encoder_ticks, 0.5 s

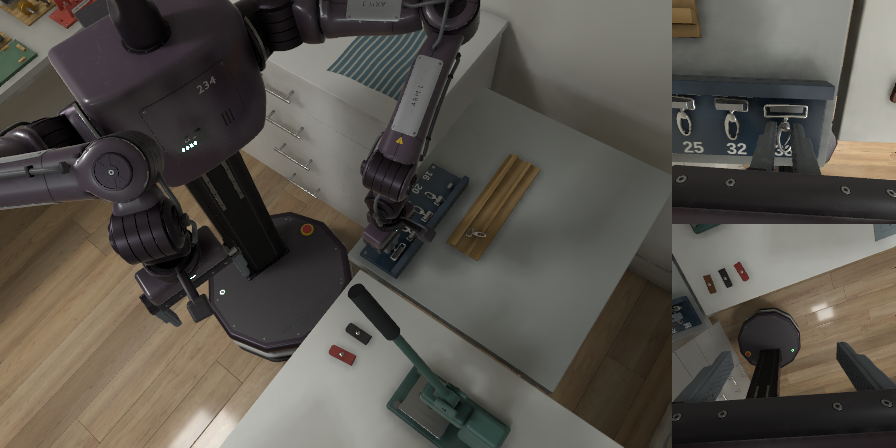R joints 149 34 -118 110 -84 46 156, 416 -156 377, 0 0 -100, 0 -100 0, 110. L joints 98 44 -122 114 -64 -4 -12, 405 190 42, -1 0 -100, 20 -98 0, 15. Torso joints 810. Base. Camera 790 -106 1090, -42 20 -88, 61 79 -11
3740,2436,702,3297,1094,2576,3822,110,3167,2552,665,3340,1317,2000,1911,15,810,0,0,2048

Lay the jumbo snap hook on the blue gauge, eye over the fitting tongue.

3740,2436,702,3297,1094,2576,3823,110,3145,2547,658,3324,1336,1983,1900,13,810,0,0,2048
